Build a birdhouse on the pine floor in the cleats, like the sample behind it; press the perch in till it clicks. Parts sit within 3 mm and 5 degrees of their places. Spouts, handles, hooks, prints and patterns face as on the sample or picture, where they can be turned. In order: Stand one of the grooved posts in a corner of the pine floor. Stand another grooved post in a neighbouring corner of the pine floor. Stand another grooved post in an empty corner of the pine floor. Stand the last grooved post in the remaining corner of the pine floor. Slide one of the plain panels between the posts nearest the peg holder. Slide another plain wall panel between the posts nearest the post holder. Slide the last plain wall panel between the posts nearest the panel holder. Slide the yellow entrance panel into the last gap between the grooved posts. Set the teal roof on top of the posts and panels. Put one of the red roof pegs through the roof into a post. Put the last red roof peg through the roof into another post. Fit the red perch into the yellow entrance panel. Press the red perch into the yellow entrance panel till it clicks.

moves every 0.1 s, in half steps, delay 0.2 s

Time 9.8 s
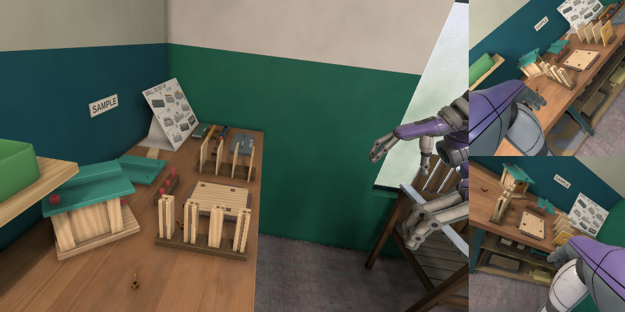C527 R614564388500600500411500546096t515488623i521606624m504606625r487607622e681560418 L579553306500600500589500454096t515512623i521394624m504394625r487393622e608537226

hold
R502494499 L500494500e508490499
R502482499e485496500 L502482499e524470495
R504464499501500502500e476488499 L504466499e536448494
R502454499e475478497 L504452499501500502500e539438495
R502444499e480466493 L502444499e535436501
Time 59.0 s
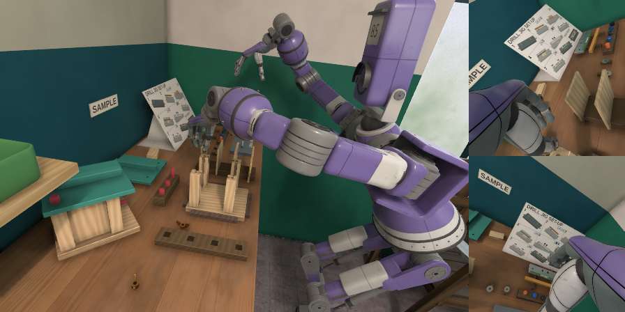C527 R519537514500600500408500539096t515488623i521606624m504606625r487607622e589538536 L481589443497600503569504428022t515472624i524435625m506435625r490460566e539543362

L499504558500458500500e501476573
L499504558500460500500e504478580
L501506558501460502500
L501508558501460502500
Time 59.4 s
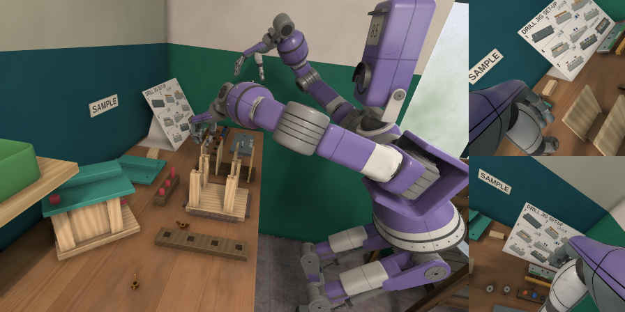C527 R519537514500600500408500539096t515488623i521606624m504606625r487607622e589538536 L481590456496600502589504455022t515472624i524435625m506435625r490460566e539538377

R500500500 L501504556501460502500
L499504546501468502500
L500504537501474502500e506520558
L499502520500486500500
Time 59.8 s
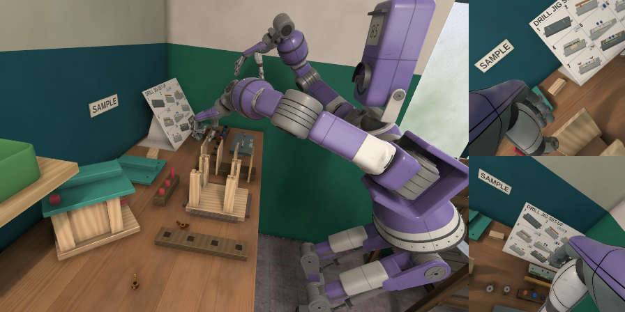C527 R519537514500600500408500539096t515488623i521606624m504606625r487607622e589538536 L481591467495600501598505481022t515472624i524435625m506435625r490460566e541539394

hold
hold
hold
L502510499
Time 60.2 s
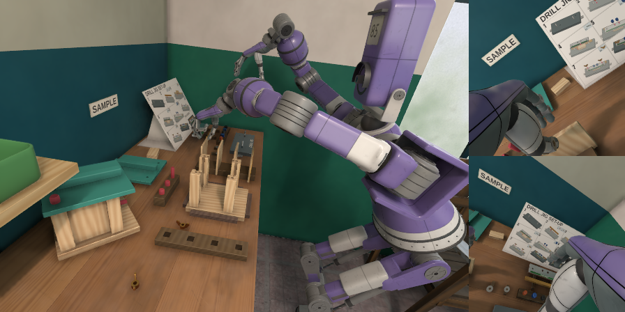C527 R519537514500600500408500539096t515488623i521606624m504606625r487607622e589538536 L481591470495600501599505487022t515472624i524435625m506435625r490460566e541541398

L504520500e493516494
L504534500501500502500e488530492
L502542499t500497500i500502500m500503500e486538493
L500540500t500495500i500504500m500505500e490534496
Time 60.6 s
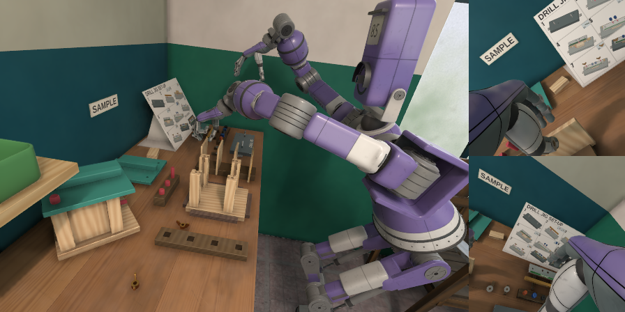C527 R519537514500600500408500539096t515488623i521606624m504606625r487607622e589538536 L481595470494600501599506487022t515472624i524435625m506435625r490460566e540544397

L498526501i500505500m500505500e493526498
L500514500t500496500i500505500m500506500
Lt500496500i500505500m500506500
Lt500496500i500505500m500506500
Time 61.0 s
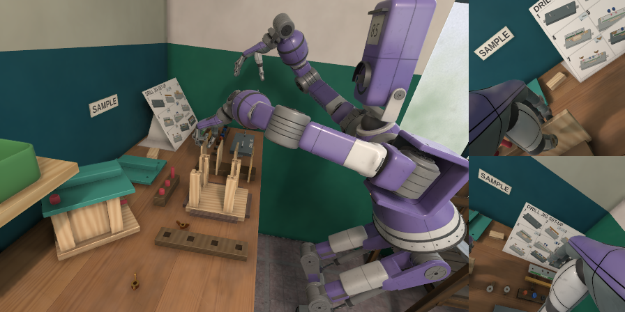C527 R519537514500600500408500539096t515488623i521606624m504606625r487607622e589538536 L481601470494600501599506487012t515467624i524440625m506440626r490460566e538549396

Lt500496500i500505500m500506500
Lt500501500i500505500m500501499
Li499505500m500500499
Lt500495498i499502499m500504498
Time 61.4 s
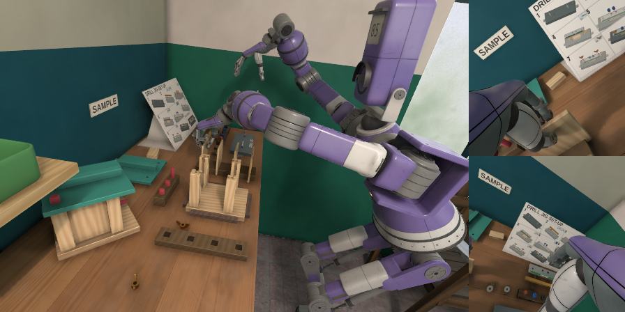C527 R519537514500600500408500539096t515488623i521606624m504606625r487607622e589538536 L481601470494600501599506487006t515466625i524445626m506445626r490460566e538549396

Lt501486496i499503498m499507498r500500498
L500498500t502480494i498505497m499509497r500500497
L500484500t502480493i498507497m499509496e498504501
L499466498t502482494r500500497
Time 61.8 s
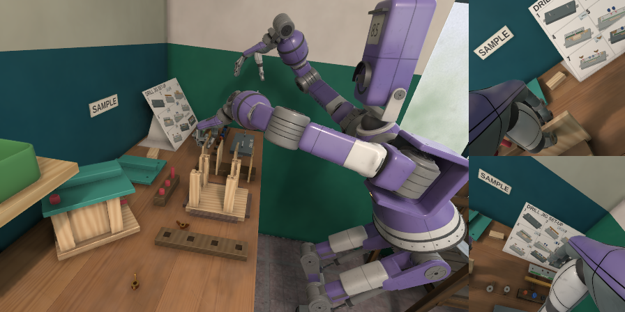C527 R519537514500600500408500539096t515488623i521606624m504606625r487607622e589538536 L481601470494600501599506487003t515464624i524445625m506446626r490460564e538549396

L499442492m499510495r500500497
L497418482
L495404472502500499500r500500497
L493396460504500499500
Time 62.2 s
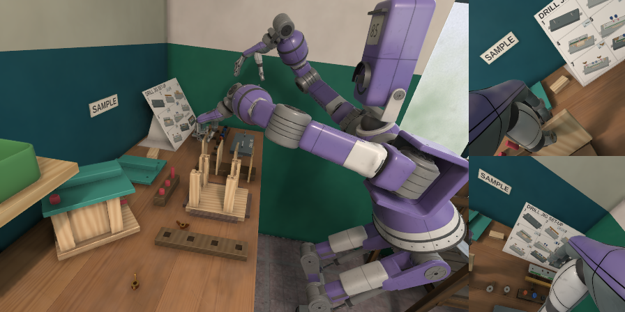C527 R519537514500600500408500539096t515488623i521606624m504606625r487607622e589538536 L481590468494600501599506487003t515464624i523445625m505446626r490460561e539546394

L495396448504500499500r500499497
L496406437504500499500
L500434418504500499500
L503462400504500499500t501483494m500510495r500499499e503482400
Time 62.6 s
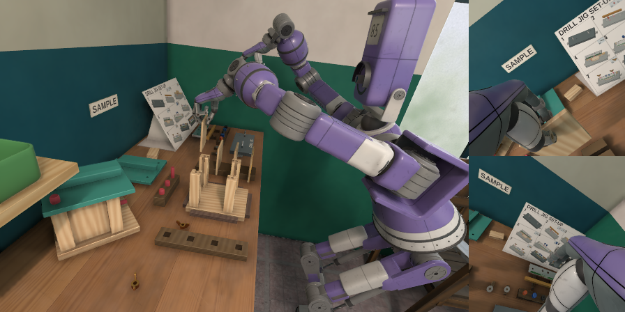C527 R519537514500600500408500539096t515488623i521606624m504606625r487607622e589538536 L480569458494600504599506487003t515464624i523445625m505446626r490459557e540537386

L507490387504500499500e505494388
L509500387504500499500e511506386
L510506389504500499500r500499499e517514390
L509506393
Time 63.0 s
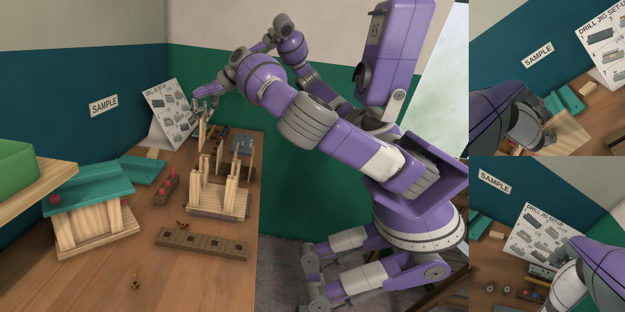C527 R519537514500600500408500539096t515488623i521606624m504606625r487607622e589538536 L481564436495600507599506487003t515464624i523445625m506446626r490458557e541536363

L507506415501500497500
L503504449501500497500
L501502476
hold
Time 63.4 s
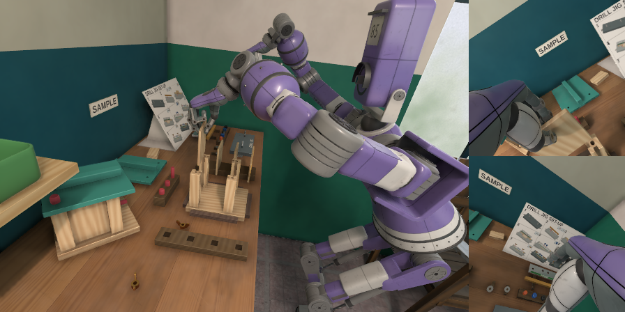C527 R519537514500600500408500539096t515488623i521606624m504606625r487607622e589539536 L483566418495600509599506487003t515464624i523445625m506446626r490457556e544539347

hold
hold
L497504503496506500500
L495510504494510500500
L497514503496508500500
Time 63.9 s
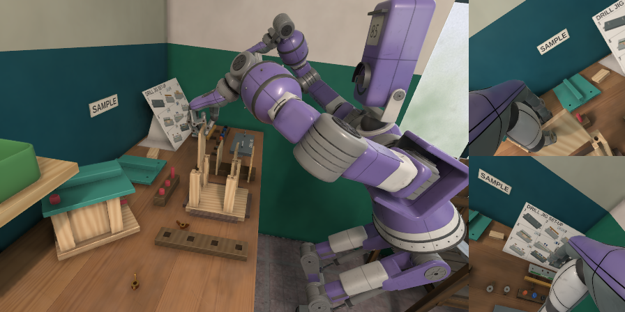C527 R519537514500600500408500539096t515488623i521606624m504606625r487607622e589539536 L483566418496600508599505487003t515464624i523445625m506446626r490457556e545539347

L498512501
L500508500
hold
Lt500483494m500511494
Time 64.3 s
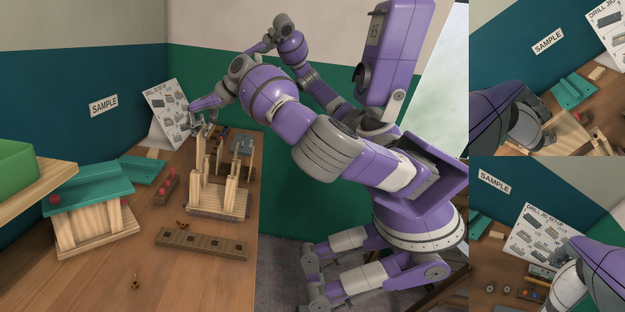C527 R519537514500600500408500539096t515488623i521606624m504606625r487607622e589539536 L482568418496600506598505482003t515464624i523445625m506446626r490457556e544541347

hold
hold
L500502496
L499506492
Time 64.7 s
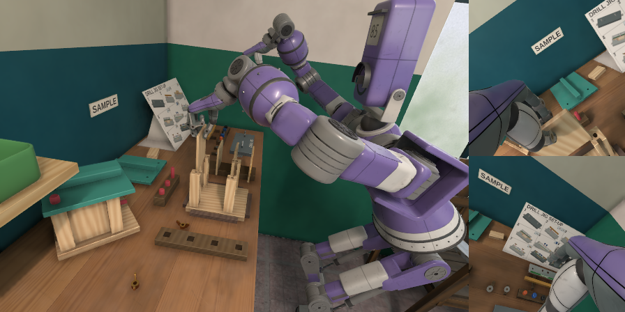C527 R519537514500600500408500539096t515488623i521606624m504606625r487607622e589539536 L482568418496600506598505482003t515464624i523445625m508446626r490457556e544541347

L500510494500502500500
L499510498
L500506500
hold
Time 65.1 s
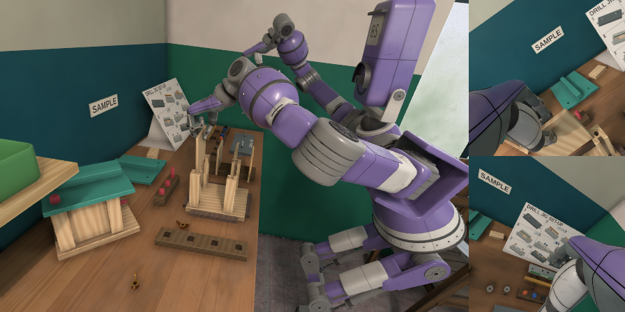C527 R519537514500600500408500539096t515488623i521606624m504606625r487607622e589539536 L482570417496600506598505481003t515464624i523445625m508447626r490457556e544542345

hold
hold
L500510504496500501500i499506498
L502526510492500501500
L501546514487498501500e493500516
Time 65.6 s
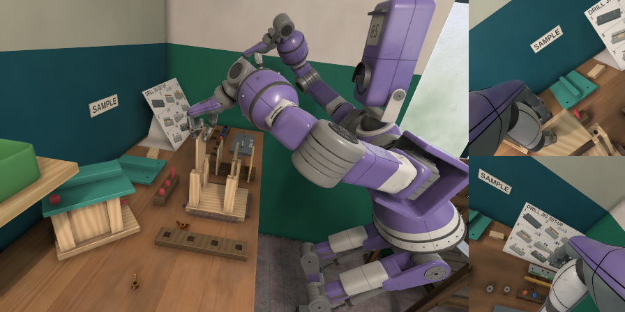C527 R519537514500600500408500539096t515488623i521606624m504606625r487607622e589539536 L482571417496600506598505481003t515464624i523445625m508447626r490457556e544542346

L501564513486498501500
L502578510490500502500
L501588504m497512493
L499580498
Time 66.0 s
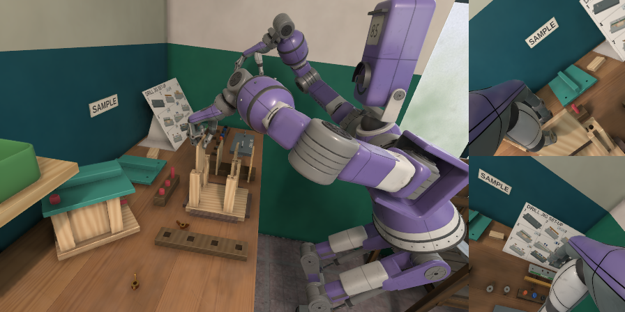C527 R519537514500600500408500539096t515488623i521606624m504606625r487607622e589538536 L482583420495600496598504481003t515464624i524445625m508447626r490457556e542545349

L499568498
L500544500
L501528502
L502514499e499500503
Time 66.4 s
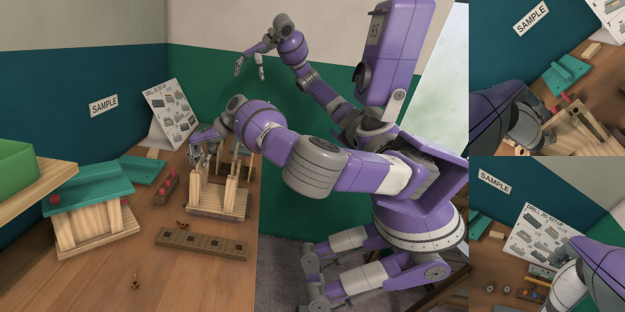C527 R519537514500600500408500539096t515488623i521606624m504606625r487607622e589538536 L482597419495600496598504481003t515464624i524445625m505447625r490457556e541552347

L502506499
hold
hold
Lt500488496i499505498m501508496
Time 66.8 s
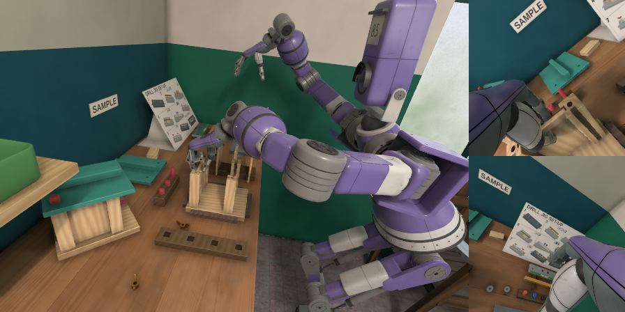C527 R519537514500600500408500539096t515488623i521606624m504606625r487607622e589538536 L482598419495600497598505481003t514464624i524445625m504447625r490457556e541551347

L500504500t500496499i500502500m500503499
Lt500501500i500499500m500499500
L500500500t500501500i500498500
L500490500t500501500i500498500m499498500
L500474500t500502500i500497500m499498500
L501450502t500505500i500494500m499493500r500501502
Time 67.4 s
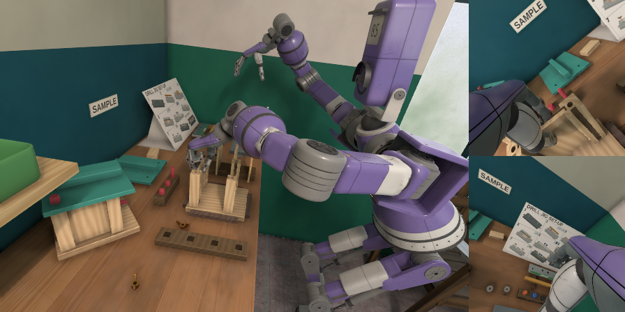C527 R519537514500600500408500539096t515488623i521606624m504606625r487607622e589538536 L482598419495600496598504481007t514466625i524443626m505445626r490457556e541551347

L502436506t500507500i500492500m501491500r500501505
L507450523t500504500m502492500r500501505
L513472542500498500500r500501506e494478533
L520494567502498499500t501500500r500501505e488484550
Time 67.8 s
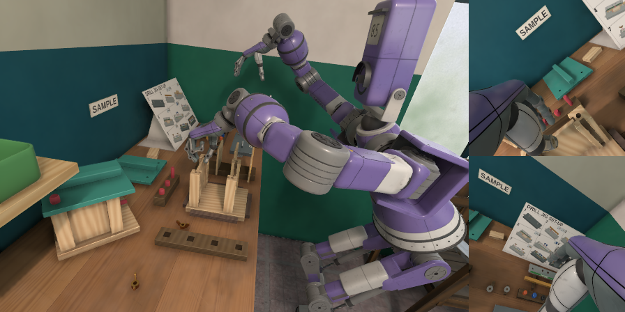C527 R519537514500600500408500539096t515488623i521606624m504606625r487607622e589538536 L483587422495600497598504481021t514472625i524436626m505436626r490459560e541547349

L526506587503496501500r500501505e485490564
L529514596e484496573
L529512596503498501500e487496576
L529512594504498500500
